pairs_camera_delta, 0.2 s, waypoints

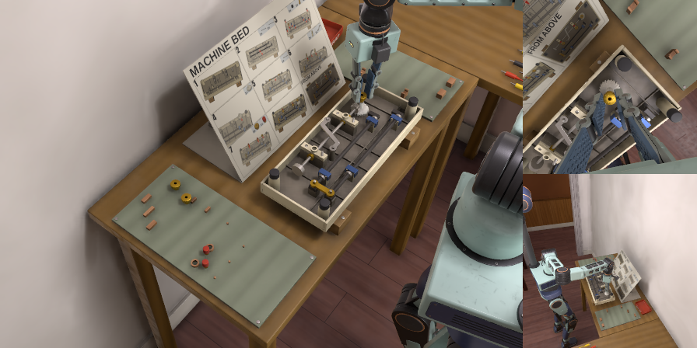R 231 -189 1390, 1 61 79, 93 -29 22, 20. Base. Camera 1093, -1 -61 -79

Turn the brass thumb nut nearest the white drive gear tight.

rotation rx=+0.2 ry=+16.7 rz=+21.8 grip=-20 | base forward=+0 left=+0 turn_left=+0.0
